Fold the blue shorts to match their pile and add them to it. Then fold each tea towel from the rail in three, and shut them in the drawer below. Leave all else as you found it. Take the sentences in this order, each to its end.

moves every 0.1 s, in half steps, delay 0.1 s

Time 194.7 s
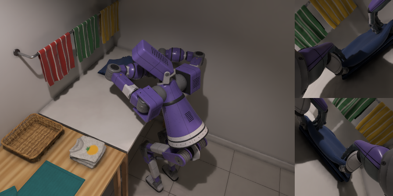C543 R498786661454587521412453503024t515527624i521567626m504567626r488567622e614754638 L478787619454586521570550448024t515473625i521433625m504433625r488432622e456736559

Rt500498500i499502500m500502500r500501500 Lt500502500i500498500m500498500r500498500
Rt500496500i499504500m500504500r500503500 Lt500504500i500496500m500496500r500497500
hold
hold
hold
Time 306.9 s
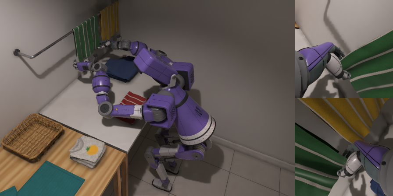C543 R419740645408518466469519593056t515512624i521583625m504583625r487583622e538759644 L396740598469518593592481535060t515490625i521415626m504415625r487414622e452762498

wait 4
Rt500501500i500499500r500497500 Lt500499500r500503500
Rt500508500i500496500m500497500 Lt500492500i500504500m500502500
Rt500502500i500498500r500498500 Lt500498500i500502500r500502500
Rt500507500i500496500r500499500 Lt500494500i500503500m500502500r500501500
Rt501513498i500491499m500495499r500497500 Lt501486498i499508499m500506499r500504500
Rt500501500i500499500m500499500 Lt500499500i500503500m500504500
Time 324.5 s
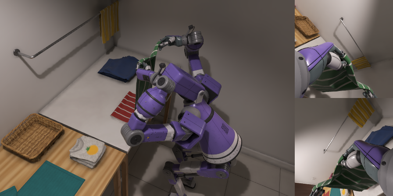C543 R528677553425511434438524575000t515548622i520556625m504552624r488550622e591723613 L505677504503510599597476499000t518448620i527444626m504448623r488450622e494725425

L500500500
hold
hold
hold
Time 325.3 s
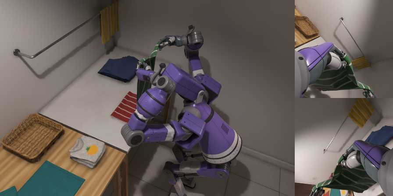C543 R528677553425511434438524574000t515548622i520556625m504552624r488550622e591723613 L505677504503510599597476499000t518448620i527444626m504448623r488450622e494725425

hold
hold
hold
hold
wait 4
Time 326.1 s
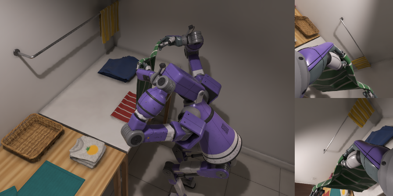C543 R528677553425511434438524574000t515548622i520556625m504552624r488550622e591723613 L505677504503510599597476499000t518448620i527444626m504448623r488450622e494725425

hold
hold
hold
hold
hold
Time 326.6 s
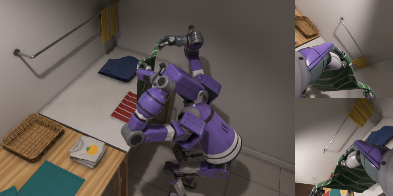C543 R528677553425511434438524574000t515548622i520556625m504552624r488550622e591723613 L505677504503510599597476499000t518448620i527444626m504448623r488450622e494725425

hold
hold
hold
hold
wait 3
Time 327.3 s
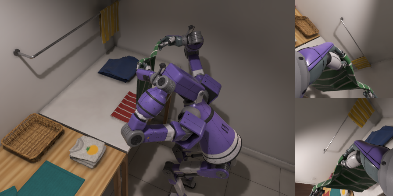C543 R528677553425511434438524574000t515548622i520556625m504552624r488550622e591723613 L505677504503510599597476499000t518448620i527444626m504448623r488450622e494725425

R500502500 L500502500
L500504500
R498504502 L498508500
R498506502 L498510500
R498508502 L498512500
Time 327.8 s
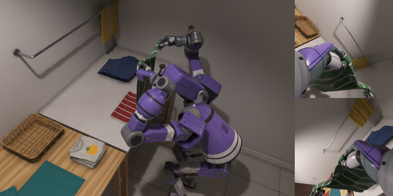C543 R528678553425511434438524574000t515548622i520556625m504552624r488550622e591723613 L505679504503510599597476499000t518448620i527444626m504448623r488450622e493726425

R500508500 L498512500500502500500
R500508500 L498512500
R500508502 L498512500
R500510502 L496514499
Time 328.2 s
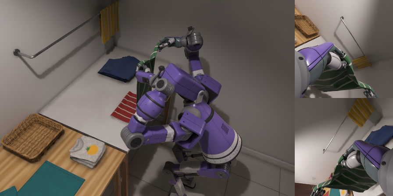C543 R528680553425511434438524575000t515548622i520556625m504552624r488550622e592725614 L505681503504510599597476498000t518448620i527444626m504448623r488450622e493729423

R500510502 L496512499
R498508502502500502500 L498512500
R498506502 L500510500498500500500
R500506500500500500500 L498508500
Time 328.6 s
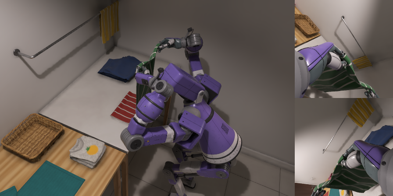C543 R528682553425510434438523575000t515548622i520556625m504552624r488550622e593726615 L504684503504511599597476499000t518448620i527444626m504448623r488450622e493731422

R500504500 L498506500
hold
hold
hold
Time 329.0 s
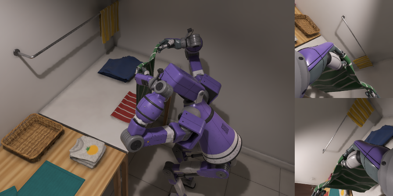C543 R528682553425510434438523575000t515548622i520556625m504552624r488550622e593727615 L504685503504511599597476499000t518448620i527444626m504448623r488450622e493731421

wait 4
R496504501 L495504503
R491508505 L491508505500500498500
R485514508500502498500 L485514508500498498500
R480516511 L480516509
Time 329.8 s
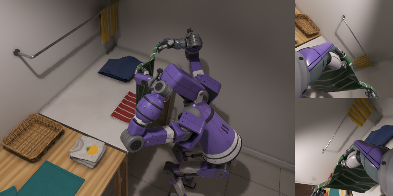C543 R526683554425510434438523575000t515548622i520556625m504552624r488550622e593728615 L502686504504511599597476499000t518448620i527444626m504448623r488450622e493733421

R474522512499502496500 L476520512498496498500
R469526515499502496500 L469526515
R465530517499504496500e501516504 L465530517498498498500
R463530516e507516505 L465532517498498498500
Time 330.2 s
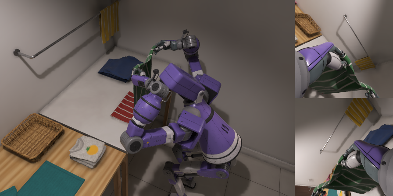C543 R521688556425512435439525575000t515548622i520556625m504552624r488550622e592730616 L498690507502512599597475501000t518448620i527444626m504448623r488450622e492736421

R465530517498502498500e499520504 L465530515498498498500
R463532518e496520501 L463532516499498496500
R463532518499502496500 L463532516499498496500
R465532519 L465532517498498498500
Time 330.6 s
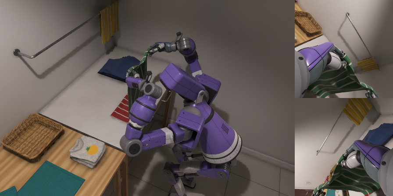C543 R513694560424513436441527576000t515548622i520556625m504552624r488550622e593734616 L490697510501513599596473502000t518448620i527444626m504448623r488450622e492742421

R463532516499502496500 L465532517496498497500
R463532518 L463532518498498498500
R463532516499502496500 L463532518498498498500
R465534517 L465534517499496496500
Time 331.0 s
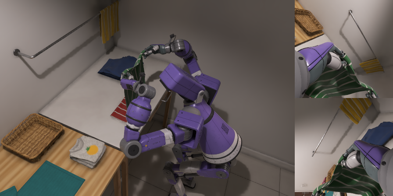C543 R505701564424514437443529577000t515548622i520556625m504552624r488550622e591738617 L482703514500514599596471504000t518448620i527444626m504448623r488450622e491747421

R465534517500502498500 L465534515497496495500
R465534519499504496500 L465534517
R463534516 L465534517498498498500
R463534516499502496500 L465534517498498498500
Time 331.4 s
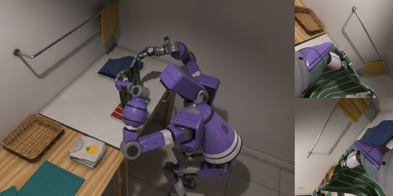C543 R498708568423516438445531577000t515548622i520557625m504552624r488550622e590742617 L475711517499516599595469506000t518448620i527444626m504449623r488450622e491752422

R465534517499502496500 L465532517496498497500
R467532517501502496500 L465532517497498495500e500512502
R465534517501502496500 L465534517
R465534517498502498500 L465534515498496498500
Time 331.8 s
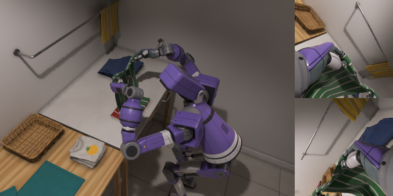C543 R489716572423518439447533578000t515548622i520557625m504552624r488550622e586747616 L466719522498518598594466508000t518448620i527444626m504449623r488450622e491756423

R465534517498502498500 L465534515498496498500
R465534517499504496500e492506499 L465532517498498498500
R465534517e486508496 L465534517498498498500
R465532517499502496500e485512496 L465534517499498496500
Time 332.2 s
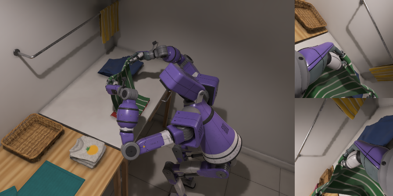C543 R481724575422520441449535579000t515548622i520557625m504552624r488550622e584749616 L459726525497519598593465510000t518448620i527444626m504449623r488450622e490760426

R465534517499502496500 L465532517497496495500
R465534517500504498500 L465534517
R465534517500504498500 L465534517498498500500
R463534516 L465534517498496500500
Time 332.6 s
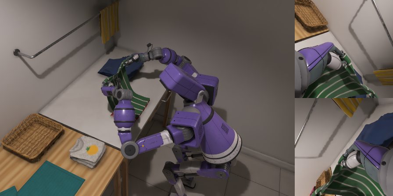C543 R474731579421521442451537579000t515548622i520557625m504552624r488550622e581753615 L451733529496521598592463512000t518448620i527444626m504449623r488450622e490763429

R463532516500502498500 L465532517
R465534517500504498500 L465534517498496500500
R465534517502504498500 L465534515498496498500
R465534517502504498500 L465534515
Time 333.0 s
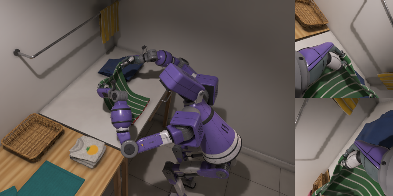C543 R466738583421523443453537580000t515548622i520557625m504552624r488550622e577756613 L443741532494523597592463514000t518448619i527444626m504449623r488450622e489766432

R465534517500504498500 L465534517498496500500e498506514
R465534517500504498500 L465534517
R465534517500504498500e481506491 L465532517498496500500
R463534516500504498500e481504491 L463534516
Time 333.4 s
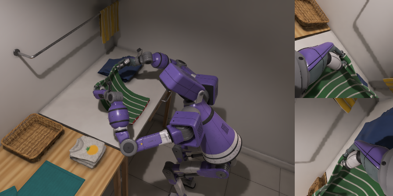C543 R459746586420524445456537582000t515548622i520556625m504552624r488550622e573758611 L436748536492524597591463517000t518447619i527444626m504449623r488450622e489768436

R463532518 L465534517498496500500
R465534519500504498500 L465534517498496500500
R465534517 L465532517498496500500
R465534517500504498500 L465534515498496498500
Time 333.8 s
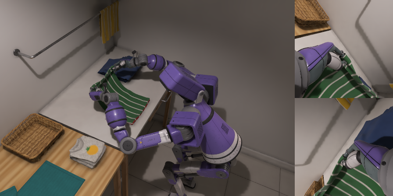C543 R452752590419525447457537582000t515548622i520556625m504552624r488550622e569759609 L429754539490525596591463519000t517447619i527444626m504449623r488450622e489769440

R463534516502504498500 L465534517
R465534517502504498500 L465534517498496500500
R467532515500504498500 L467532515
R470528513 L470528513498496500500
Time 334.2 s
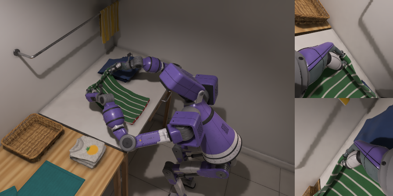C543 R443760594418527449460537584000t515548622i520556625m504552624r488550622e563762605 L421762543488527596590462522000t517447619i527444626m504449623r488450622e488771447

R474524512500502498500 L474522512
R480520511 L478518511498498500500
R485514508500502500500 L485516508
R489510506 L489512504
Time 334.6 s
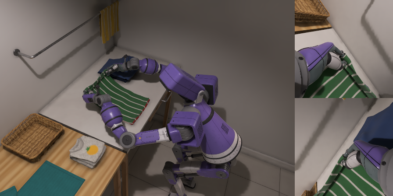C543 R438765596418528450461538584000t515548622i520556625m504552624r488550622e559763602 L415767546487528595590462523000t517447619i527444626m504449623r488450622e488772451

R493506503500502500500 L494506501500498500500
hold
hold
hold
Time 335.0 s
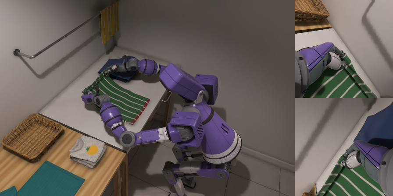C543 R437766597418528451462538585000t515548622i520556625m504552624r488550622e558763602 L414768546486528595590463524000t517447619i527444626m504449623r488450622e488772451

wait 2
R500506500500500498500 L500506502498500498500
R500510500499500494500 L500510502497500495500
R502516500497500491500e498492500 L502516500495500493500e498492500
R502520498496502489500e498492500 L504520501495498491500
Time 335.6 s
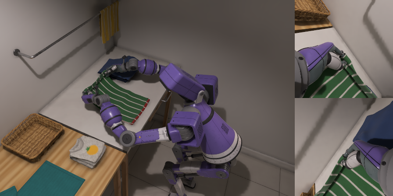C543 R437768597418530451463539584000t515548622i520556625m504552624r488550622e558763602 L414769546487529595589461524000t517447619i527444626m504449623r488450622e488772452

R506524501496502487500 L504524499494498487500
R507526497494500485500 L506526501492498485500
R509522497493502483500t504526485 L506522499490498484500
R511516496493502483500 L510516498490498484500
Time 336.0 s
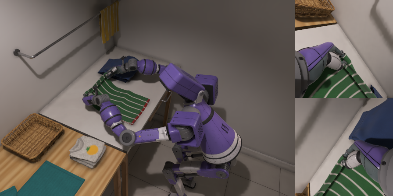C543 R438773596422537450469547583000t515548622i520557625m504552623r488550622e557762601 L416775546489536593584453528000t518447619i527444626m504449623r488450622e488771453

R515510494495502483500 L513510494488498484500
R520506491495502481500 L517506493488498484500
R526504488495502481500 L524504492488498484500
R528502486497502483500 L526502490490498484500
